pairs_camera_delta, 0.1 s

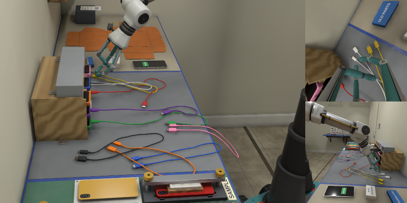R -229 -122 1559, -61 73 31, 77 46 44, 46, tips 0 53 155, 15 9 199, -16 9 200. Base. Camera 1596, 5 -86 -50

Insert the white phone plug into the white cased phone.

position x=-6 y=+4 z=-1 grip=+1 thumb thumb_x=+0 thumb_y=+0 thumb_z=+0 index index_x=+0 index_y=+0 index_z=+0 middle middle_x=+0 middle_y=+0 middle_z=+0 | base forward=+0 left=+0 turn_left=+0.0
